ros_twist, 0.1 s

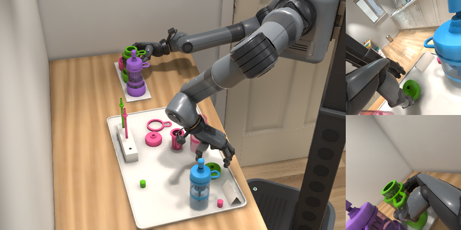R 669 40 89, 24 94 -25, 97 -25 0, 51, tips 17 11 123, 26 78 125, 6 79 125, -13 40 58. L 212 420 61, 0 -1 -100, 94 33 0, 64, tips 17 -7 124, 27 -88 125, 6 -87 125, -13 -40 67. Camera -85 1511 1183, 28 -72 -64, -93 -37 0

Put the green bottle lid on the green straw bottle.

right_twist: {linear: {x: 0.000, y: 0.000, z: 0.000}, angular: {x: 0.00, y: 0.00, z: 0.00}}
right_gripper: {position: 0.036}
right_thumb: {thumb_x: 0.000, thumb_y: 0.000, thumb_z: 0.000}
right_index: {index_x: 0.000, index_y: 0.000, index_z: 0.000}
right_middle: {middle_x: 0.000, middle_y: 0.000, middle_z: 0.000}
right_ring: {ring_x: -0.001, ring_y: 0.018, ring_z: -0.005}
left_twist: {linear: {x: 0.000, y: 0.000, z: 0.000}, angular: {x: 0.00, y: 0.00, z: 0.00}}
left_gripper: {position: 0.065}
left_thumb: {thumb_x: 0.000, thumb_y: 0.000, thumb_z: 0.000}
left_index: {index_x: 0.000, index_y: 0.000, index_z: 0.000}
left_middle: {middle_x: 0.000, middle_y: 0.000, middle_z: 0.000}
left_ring: {ring_x: 0.000, ring_y: 0.000, ring_z: 0.000}
